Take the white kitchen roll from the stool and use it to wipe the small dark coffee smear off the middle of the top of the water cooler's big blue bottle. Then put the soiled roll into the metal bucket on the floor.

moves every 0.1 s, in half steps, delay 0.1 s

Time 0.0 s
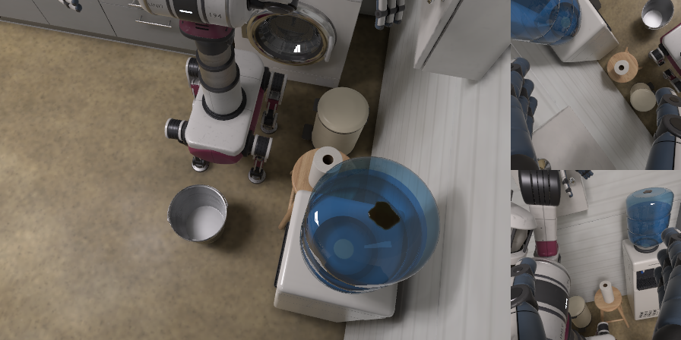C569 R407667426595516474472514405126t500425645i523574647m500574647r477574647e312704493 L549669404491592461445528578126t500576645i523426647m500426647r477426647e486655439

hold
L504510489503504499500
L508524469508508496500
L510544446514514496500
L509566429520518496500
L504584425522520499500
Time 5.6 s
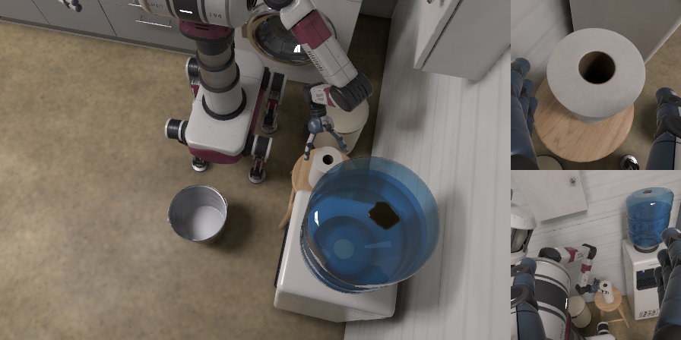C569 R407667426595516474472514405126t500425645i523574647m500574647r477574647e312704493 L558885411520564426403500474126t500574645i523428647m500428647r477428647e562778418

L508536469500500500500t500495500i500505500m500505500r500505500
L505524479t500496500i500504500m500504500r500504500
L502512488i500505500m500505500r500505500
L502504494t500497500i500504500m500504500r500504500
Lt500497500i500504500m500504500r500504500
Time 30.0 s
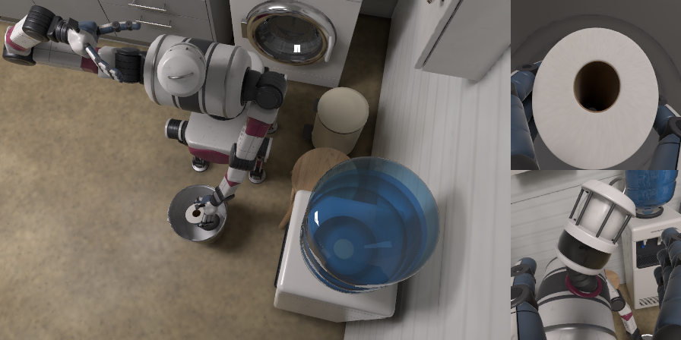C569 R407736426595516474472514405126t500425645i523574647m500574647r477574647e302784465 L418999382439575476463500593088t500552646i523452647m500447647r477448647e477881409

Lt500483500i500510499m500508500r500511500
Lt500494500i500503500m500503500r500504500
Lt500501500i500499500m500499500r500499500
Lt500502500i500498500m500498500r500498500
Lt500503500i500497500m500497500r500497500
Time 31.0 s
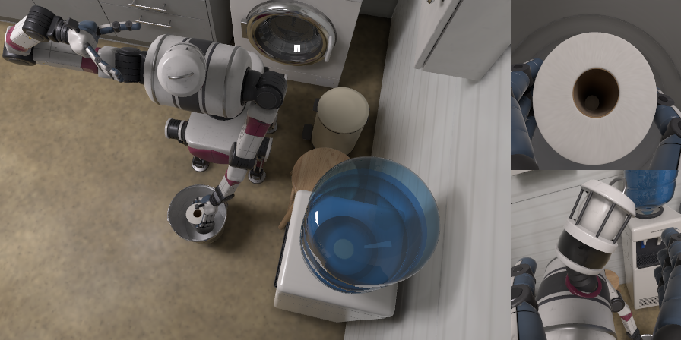C569 R407736426595516474472514405126t500425645i523574647m500574647r477574647e302784465 L417999382439575475463500593114t500564646i523438647m500432647r477436647e477881409

Lt500504500i500499500m500503500r500499500
Lt500501500
L504500501t500502500i500498500m500498500r500497500
L508488501501500498500t500504500i500496500m500495500r500496500
L504468501500500500500r500496500e521466399
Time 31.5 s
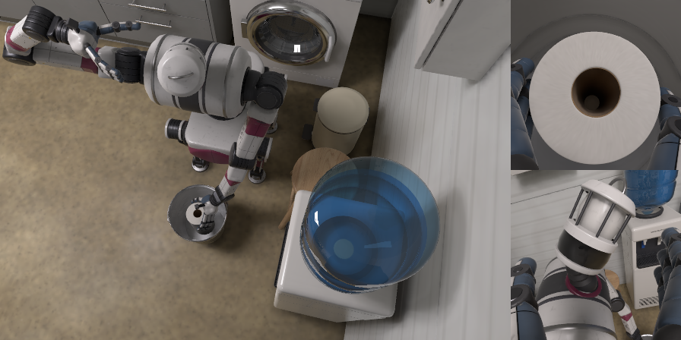C569 R407736426595516474472514405126t500425645i523574647m500574647r477574647e302784465 L418999382439575476463500593126t500573645i523429647m500429647r477429647e478880404

L500442500t500502500e526450386
L503420503
L510404501
L515398505
L517394506
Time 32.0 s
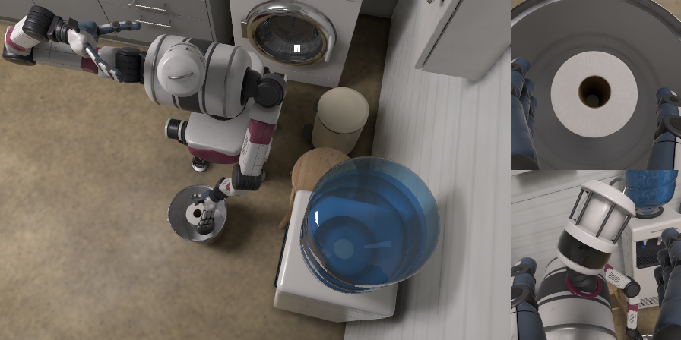C569 R407736426595516474472514405126t500425645i523574647m500574647r477574647e302784465 L420981383439575475463501593126t500576645i523426647m500426647r477426647e483863376

L517394506
L519396506
L518396508
L519402506
L515418505
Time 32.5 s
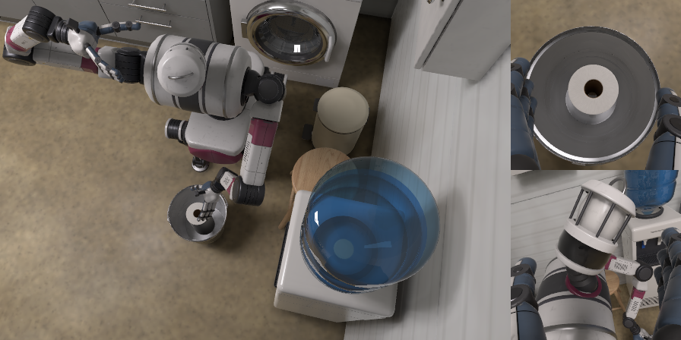C569 R407736426595516474472514405126t500425645i523574647m500574647r477574647e302784465 L425953385439575475463501593126t500576645i523426647m500426647r477426647e486842360

L511440504
L506470502
hold
hold
hold
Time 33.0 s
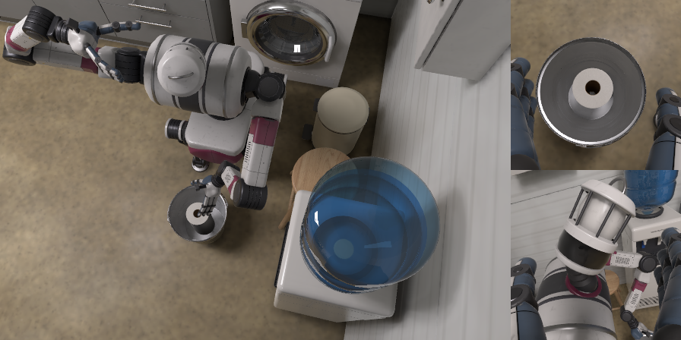C569 R407736426595516474472514405126t500425645i523574647m500574647r477574647e302784465 L427943386439575475463500593126t500576645i523426647m500426647r477426647e487837357

hold
hold
hold
hold
hold
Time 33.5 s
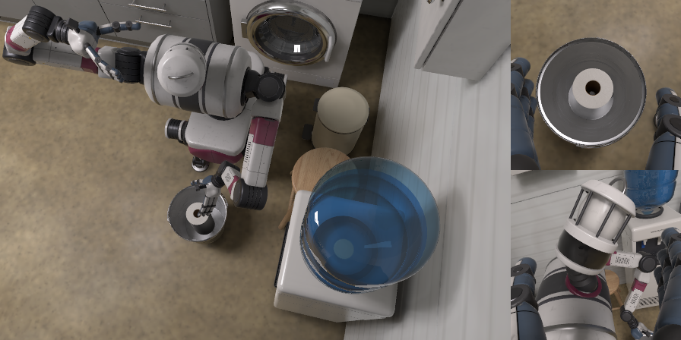C569 R407736426595516474472514405126t500425645i523574647m500574647r477574647e302784465 L427943386439575475463500593126t500576645i523426647m500426647r477426647e487837357

hold
hold
hold
hold
hold
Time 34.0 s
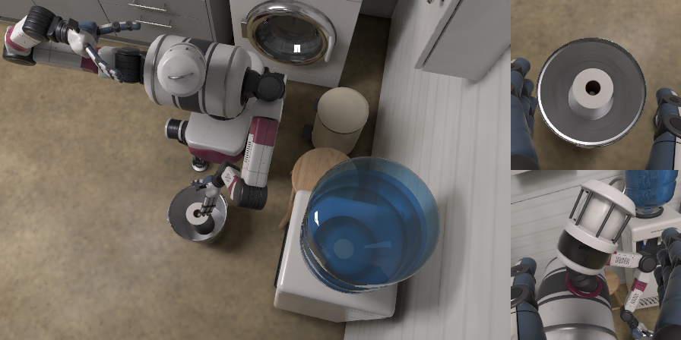C569 R407736426595516474472514405126t500425645i523574647m500574647r477574647e302784465 L427943386439575475463500593126t500576645i523426647m500426647r477426647e487837357

hold
hold
hold
hold
hold
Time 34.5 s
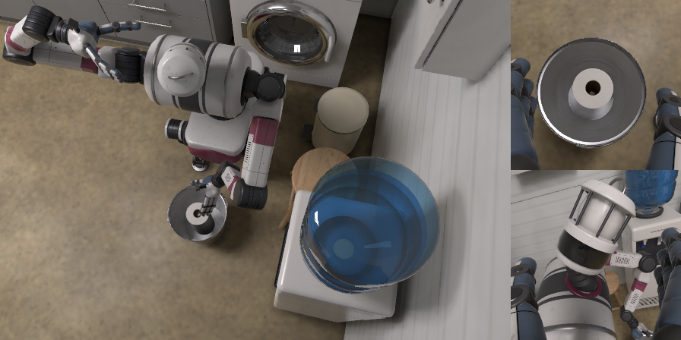C569 R407736426595516474472514405126t500425645i523574647m500574647r477574647e302784465 L427943386439575475463500593126t500576645i523426647m500426647r477426647e487837357

done
